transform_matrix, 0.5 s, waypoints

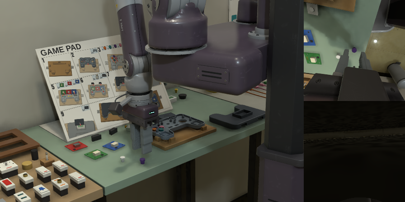R 553 -389 49, 26 -2 -97, -10 -100 0, 32. L 228 120 50, 0 0 -100, -98 22 0, 30. Base. Camera -493 961 546, 60 -74 -32, -78 -62 -4
right matrix: 0.961 -0.099 0.258 0.553 -0.097 -0.995 -0.023 -0.389 0.259 -0.003 -0.966 0.049; gripper: 0.032
left matrix: -0.222 -0.975 0.001 0.228 -0.975 0.222 -0.003 0.120 0.003 -0.001 -1.000 0.050; gripper: 0.030
base: 0.000 0.000 0.000

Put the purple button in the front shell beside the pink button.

right matrix: 0.961 -0.099 0.258 0.553 -0.097 -0.995 -0.022 -0.389 0.259 -0.004 -0.966 0.049
left matrix: -0.221 -0.975 0.001 0.228 -0.975 0.221 0.001 0.121 -0.001 -0.001 -1.000 0.022
base: 0.000 0.000 0.001
